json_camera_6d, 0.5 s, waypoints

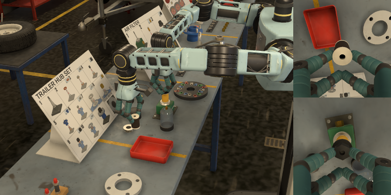R 68 -30 1623, 4 87 50, 87 22 -45, 18, tips 19 -16 130, 19 17 131, -19 6 127, -19 -5 127. L -57 63 1333, 4 87 50, -49 45 -75, 22, tips 18 19 131, 19 -19 130, -19 -5 125, -19 5 125. Base. Camera 904, -4 -87 -50
{"right": {"position": [0.068, -0.030, 1.623], "rotation": [0.498, -0.448, 0.743, 0.866, 0.217, -0.450], "gripper": 0.018, "thumb": [0.019, -0.016, 0.130], "index": [0.019, 0.017, 0.131], "middle": [-0.019, 0.006, 0.127], "ring": [-0.019, -0.005, 0.127]}, "left": {"position": [-0.057, 0.063, 1.333], "rotation": [0.873, 0.208, -0.441, -0.485, 0.452, -0.749], "gripper": 0.022, "thumb": [0.018, 0.019, 0.131], "index": [0.019, -0.019, 0.130], "middle": [-0.019, -0.005, 0.125], "ring": [-0.019, 0.005, 0.125]}, "base": [0.000, 0.000, 0.000]}

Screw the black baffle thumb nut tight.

{"right": {"position": [0.059, -0.041, 1.642], "rotation": [0.971, 0.083, -0.227, -0.237, 0.497, -0.835], "gripper": 0.003, "thumb": [0.019, 0.004, 0.121], "index": [0.019, -0.014, 0.115], "middle": [-0.019, -0.012, 0.117], "ring": [-0.019, 0.013, 0.116]}, "left": {"position": [-0.057, 0.063, 1.333], "rotation": [0.873, 0.207, -0.441, -0.486, 0.450, -0.749], "gripper": 0.007, "thumb": [0.018, -0.006, 0.119], "index": [0.021, 0.017, 0.110], "middle": [-0.019, 0.014, 0.113], "ring": [-0.019, -0.014, 0.112]}, "base": [0.000, 0.000, 0.000]}
